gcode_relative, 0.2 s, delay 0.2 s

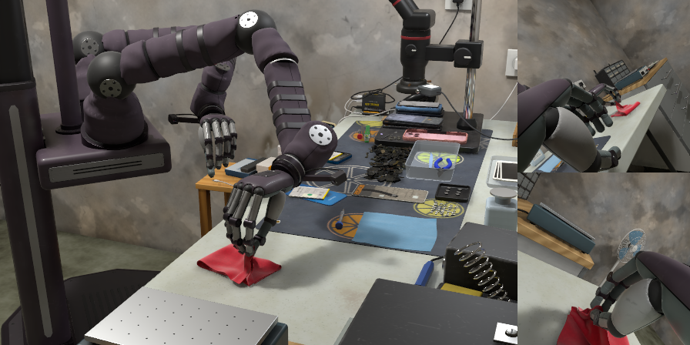R 183 -794 50, -46 -30 -83, -75 -37 55, 0, tips 15 35 140, 21 47 142, 4 46 141, -13 42 136, -28 45 121. L 225 -434 75, -17 -65 -74, 9 74 -67, 30, tips 15 -20 140, 21 -65 141, 4 -65 141, -13 -65 136, -27 -68 121. Camera -153 -1778 564, 32 88 -34, 94 -35 -3

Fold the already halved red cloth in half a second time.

T1 G91 G1 X5.3 Y1.3 Z-4.3 A-0.1 B0.7 C0.3 S0.0
